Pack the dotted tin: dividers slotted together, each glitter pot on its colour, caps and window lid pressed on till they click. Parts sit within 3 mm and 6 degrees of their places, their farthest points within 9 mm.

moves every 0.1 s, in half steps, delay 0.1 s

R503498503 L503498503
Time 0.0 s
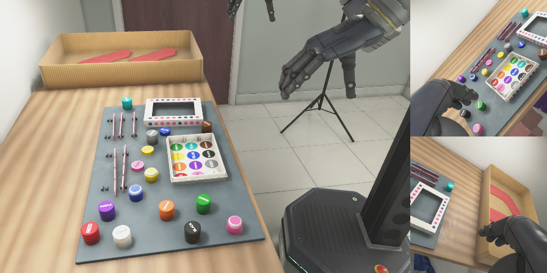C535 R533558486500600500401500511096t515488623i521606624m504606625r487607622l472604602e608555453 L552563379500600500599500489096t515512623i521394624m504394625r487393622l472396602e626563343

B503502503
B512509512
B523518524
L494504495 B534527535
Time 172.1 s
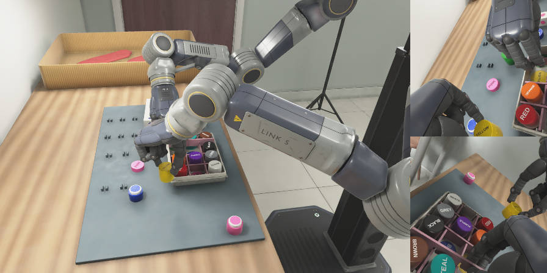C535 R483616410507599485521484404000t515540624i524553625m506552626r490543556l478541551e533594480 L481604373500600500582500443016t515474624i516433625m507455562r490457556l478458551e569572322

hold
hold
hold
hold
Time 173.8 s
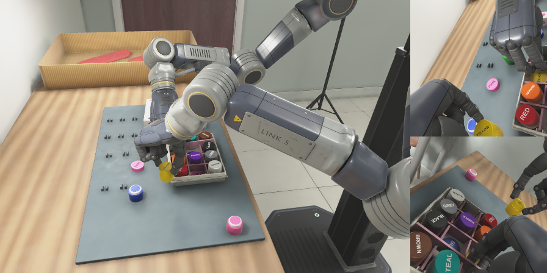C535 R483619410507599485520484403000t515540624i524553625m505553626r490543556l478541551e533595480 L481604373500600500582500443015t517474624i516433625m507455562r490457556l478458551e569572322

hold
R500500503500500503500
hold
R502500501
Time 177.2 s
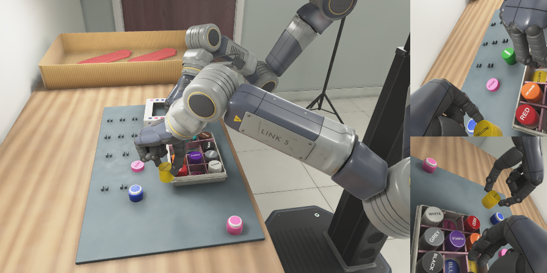C535 R492610409497600492463491407012t515533624i524560625m506561625r490540566l479539560e546605482 L481604373500600500582500443016t515475624i515434625m507455562r490457556l478458551e569572322

R517502499504528498500
R513510500503520500500
R507512501503512500500
hold
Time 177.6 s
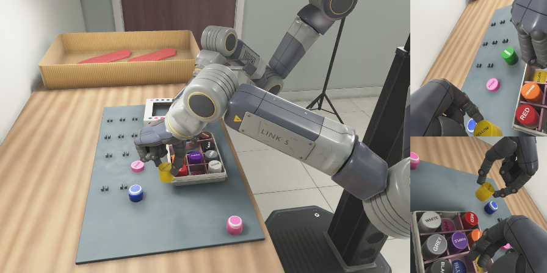C535 R495611409497600495445494417012t515533624i524560625m506561625r490540566l479539560e550608481 L481604373500600500582500443016t515475624i515434625m507455562r490457556l478458551e569572322

hold
hold
R503504503
R503510505498498499500
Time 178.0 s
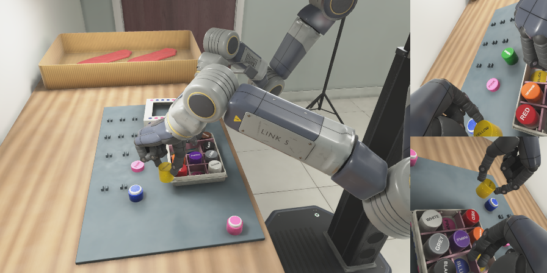C535 R495612409497600496443495418012t515533624i524560625m506561625r490540566l479539560e550608480 L481604373500600500582500443016t515475624i515434625m507455562r490457556l478458551e569572322

R502510504
R502506501
R502506501
R502508501
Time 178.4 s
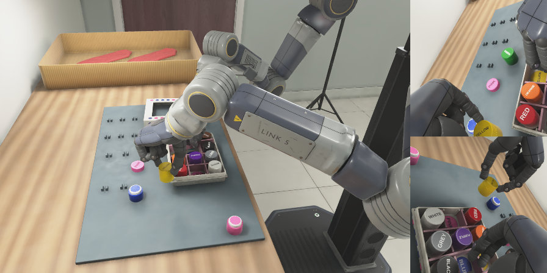C535 R495614409498600495444495418012t515533624i524560625m506561625r490540566l479539560e551609481 L481604373500600500582500443016t515475624i515434625m507455562r490457556l478458551e569572322

hold
hold
hold
R503502503
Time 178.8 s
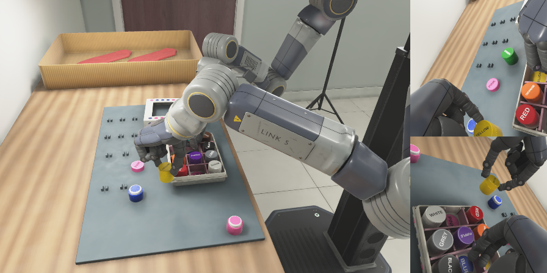C535 R495615409498600496444495418012t515533624i524560625m506561625r490540566l479539560e552609481 L481604373500600500582500443016t515475624i515434625m507455562r490457556l478458551e569572322

R503506503
R502508501
R502508501
R502510504
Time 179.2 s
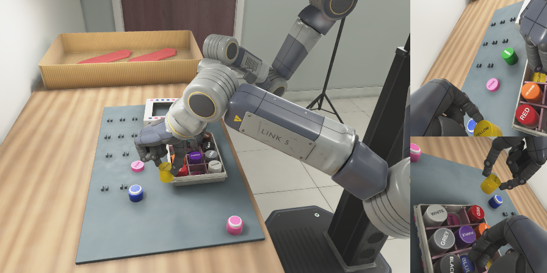C535 R496616409498600495444495418012t516534624i524560625m506561625r490540566l479539560e553609481 L481604373500600500582500443016t515475624i515434625m507455562r490457556l478458551e569572322

hold
R502502501500500500500t499498501
R500496500
R498482499t499497501
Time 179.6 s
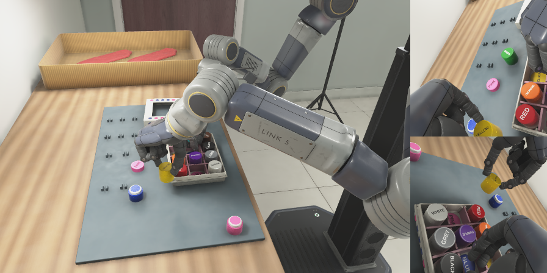C535 R496616409498600496444495418011t516534624i524560625m506561625r490540566l479539560e553609481 L481604373500600500582500443016t515475624i515434625m507455562r490457556l478458551e569572322

R493472496
R470476493t500499500
R448490490t500501500 Lt501489498
R455508494
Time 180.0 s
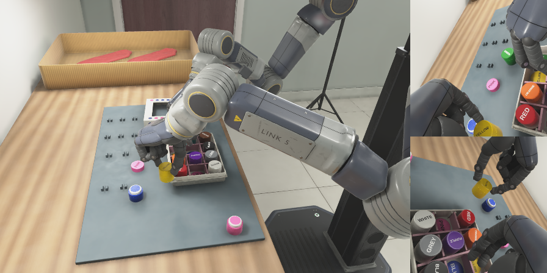C535 R491612408498600496444495418014t515532625i524560625m506561625r490540566l479539560e548607480 L481604373500600500582500443016t515475624i515434625m507455562r490457556l478458551e569572322

R477520499
R495520503 L503498503
R502514504
R503510503
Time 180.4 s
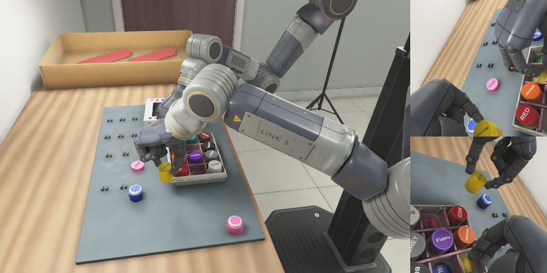C535 R486615408498600496444495418012t515533625i524560625m506561625r490540566l479539560e546605479 L481604373500600500582500443016t515475624i515434625m507455562r490457556l478458551e569572322

R503508503
R503510503
Rt500499500
R500504500t500498500
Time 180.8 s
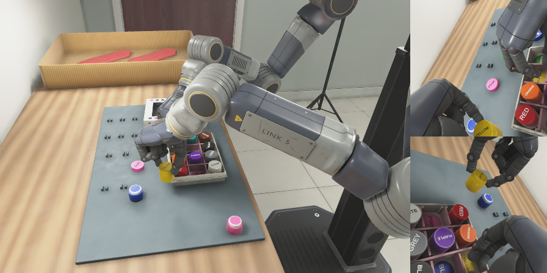C535 R486616408497600495444495418011t515534624i524560625m506561625r490540566l479539560e547606480 L482604373500600500582500443016t515475624i515434625m507455562r490457556l478458551e569572322

R500498500
R500488500
R502480501
R503476503
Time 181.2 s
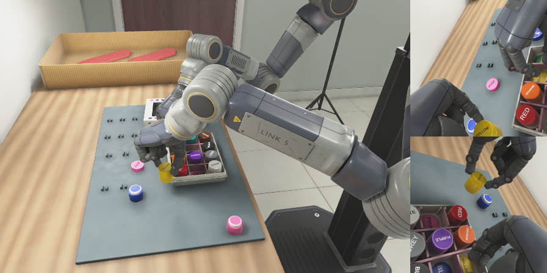C535 R486614407498600496444495418013t515533624i524560625m506561625r490540566l479539560e546605479 L481604373500600500582500443016t515475624i515434625m507455562r490457556l478458551e569572322

R503480503
R502488501
hold
R502498501
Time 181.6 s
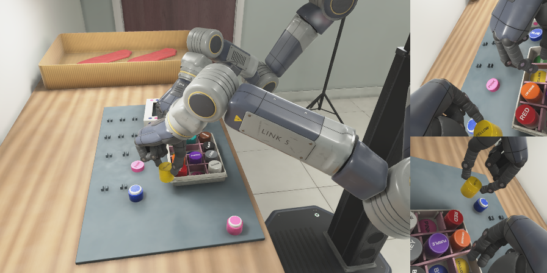C535 R486611408498600495444495418013t515533624i524560625m506561625r490540566l479539560e545604479 L481604373500600500582500443016t515475624i515434625m507455562r490457556l478458551e569572322

hold
R502498501500498500500
R500498503499488502500e492492509
R499500504499478502500
R498500506499470502500
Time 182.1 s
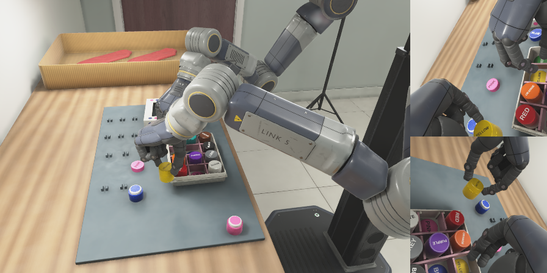C535 R486611408497600495449494414013t515533624i524560625m506561625r490540566l479539560e544603480 L481604373500600500582500443016t515475624i515434625m507455562r490457556l478458551e569572322

R498500506499466502500
R498498506500466500500
R498498506500466500500
R498498506499464502500
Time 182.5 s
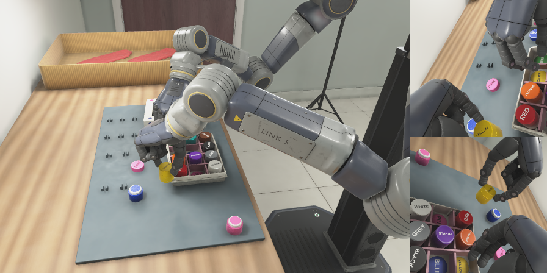C535 R485611408498600494472494404013t515533624i524560625m506561625r490540566l479539560e541601481 L481604373500600500582500443016t515475624i515434625m507455562r490457556l478458551e569572322

R498500506497464500500
R496500505498466499500
R498500506500466500500
R498498506499466502500
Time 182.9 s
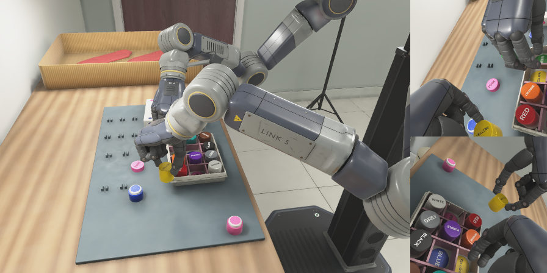C535 R484611409500600493498493400013t515533624i524560625m506561625r490540566l479539560e536597481 L481604373500600500582500443016t515475624i515434625m507455562r490457556l478458551e569572322

R498500506497466500500
R499508504500474500500
R500514503500486500500
R502510501500494500500
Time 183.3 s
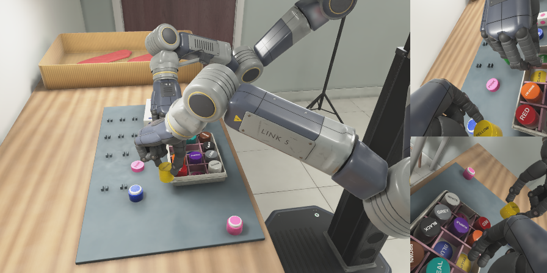C535 R483613410501600493520493402013t515533624i524560625m506561625r490540566l479539560e532592480 L481604373500600500582500443016t515475624i515434625m507455562r490457556l478458551e569572322

hold
hold
R502510501500500500500
R502522501
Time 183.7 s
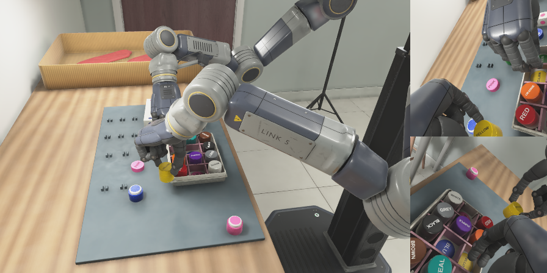C535 R483614410501600493521492403013t515533624i524560625m506561625r490540566l479539560e532592479 L481604373500600500582500443016t515475624i515434625m507455562r490457556l478458551e569572322

R503524503
R503520503t500504500i500496500m501496500
R502512501t500505500i500495500
R502506501i500495500m500495500
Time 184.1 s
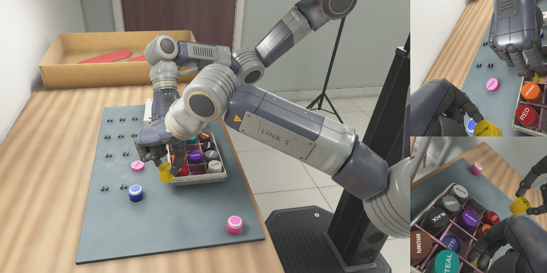C535 R483619410502600493521493403010t515534624i524559626m506559625r490540566l479539560e533594480 L481604373500600500582500443016t515475624i515434625m507455562r490457556l478458551e569572322

Rt500504500i500494500m500495500
Rt500504500i500495500m500495500
Rt500504500i500495500m500495500
Rt500502499i499498499m500499499
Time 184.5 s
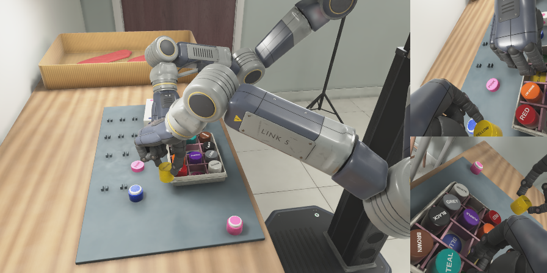C535 R483619410502600493521493403001t515538625i524554626m507554626r490540566l479539560e533594480 L481604373500600500582500443016t515475624i515434625m507455562r490457556l478458551e569572322

Rt501507497i498496498m499498498r500500498l500500499
R500498503t501512495i498494497m499496497r500500497l501500497
R502496501t502513495
R502492501t501512496i499493497m500495498r500500497
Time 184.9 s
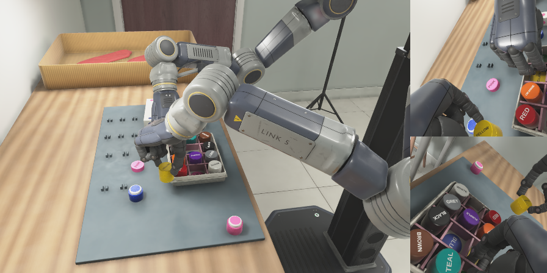C535 R483619410502600493521493403000t515539624i524553626m506553625r490540564l479539558e533594480 L481604373500600500582500443016t515475624i515434625m507455562r490457556l478458551e569572322

Rr500500497l501500497
hold
Rr500500497
Rr500500497l500500498
hold
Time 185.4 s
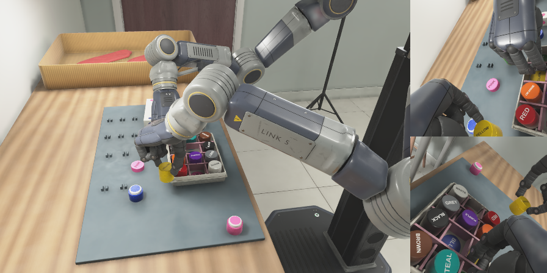C535 R483619410501600493521493403000t515540624i524553625m506553625r491540561l480539555e533594480 L481604373500600500582500443016t515475624i515434625m507455562r490457556l478458551e569572322

hold
R502500504494500498500r499501498l500501498
R500502506488500498500
R500506506484498497500
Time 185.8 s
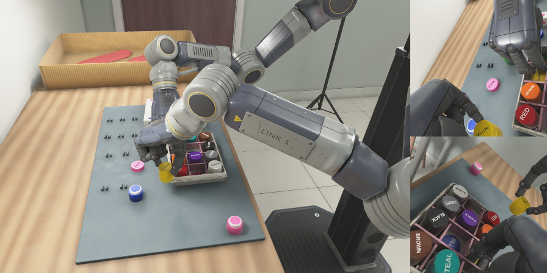C535 R483619410502600491521491403000t515540624i524553625m506553625r491540558l479540553e533594480 L481604373500600500582500443016t515475624i515434625m507455562r490457556l478458551e569572322

R500504506484498497500
R502502504488500498500t501511496r500502499l500501499
hold
hold
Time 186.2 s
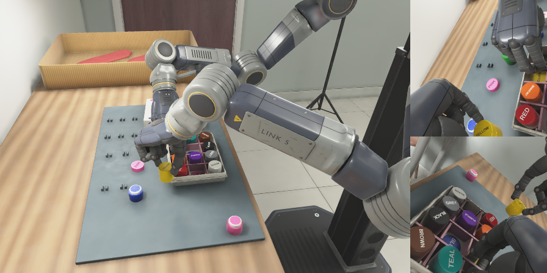C535 R483620410504598481522481404000t515540624i524553626m506553625r490541557l479541551e535596481 L481604373500600500582500443016t515475624i515434625m507455562r490457556l478458551e569572322

R500500503496500499500
R502502504490500499500t501508497i498494498m499496498
R502502504491500498500t500503499i499498499m500499499
Rt500499500i500501500m500501500
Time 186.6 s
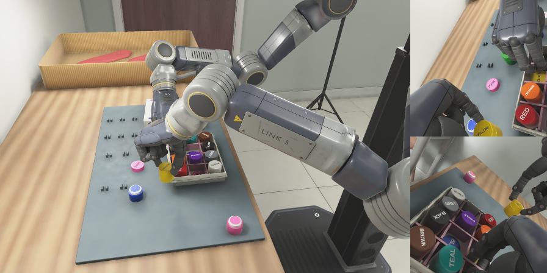C535 R483620410504597477521477405000t515540624i524553626m506553625r490542556l478541551e536597481 L481604373500600500582500443016t515475624i515434625m507455562r490457556l478458551e569572322

R502502501500500500500t500498500i500502500m500502500
Rt500496500i500503500m500503500
Rt500496500i500504500m500504500
hold
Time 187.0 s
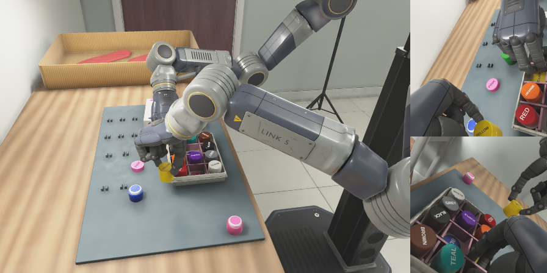C535 R483620411505597476521475405003t515537624i524556626m506555625r490542556l478541551e536597481 L481604373500600500582500443016t515475624i515434625m507455562r490457556l478458551e569572322

Ri500504500m500504500r500500503l500499501
Rr500499504l500498505
R502496501t500499501r500498507
Rr500500504
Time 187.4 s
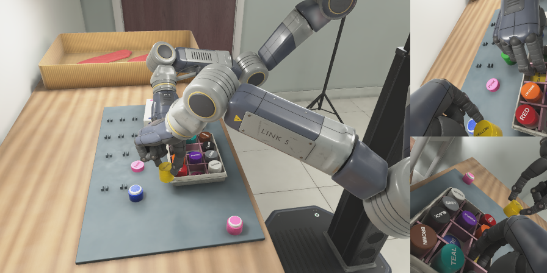C535 R483620411505597476521475405010t515535624i524560626m506560625r490542558l478540552e536597481 L481604373500600500582500443016t515475624i515434625m507455562r490457556l478458551e569572322

Rr500500504l501500505
Rr500500502
Rr500500502
Rr500500502
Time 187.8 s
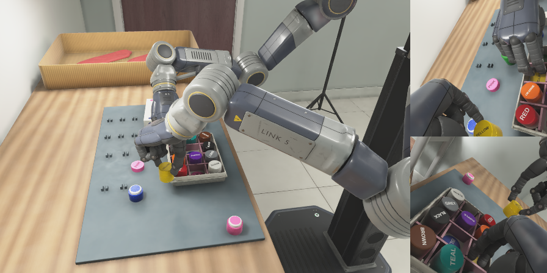C535 R483620411505597476521475405012t515533625i524561626m506561625r490541564l479539558e536597481 L481604373500600500582500443016t515475624i515434625m507455562r490457556l478458551e569572322

R502498501503500500500t500506500i499495500m500496500r500499502
R503496500513500503500i499494500m500495500
R503496497522500505500t500506499i500494499
R503496497517500504500t500506499i500493499m500495500 Lt502489498i501510498
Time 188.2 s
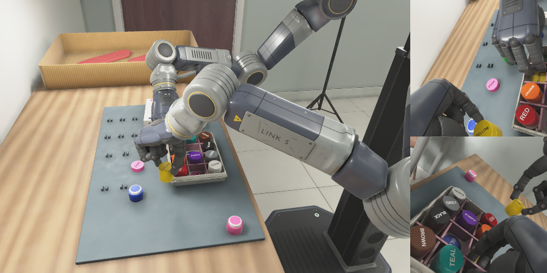C535 R483620411503598482521482404003t515538625i523556626m506557625r490540566l479539559e536596481 L481604373500600500582500443016t515475624i515434625m507455562r490457556l478458551e569572322

Rm500495500
Rt500500499i499500500m500495500
Rt500505498i499498499m500499499
Rt501511496i499496498m500498498r500500498l500500498
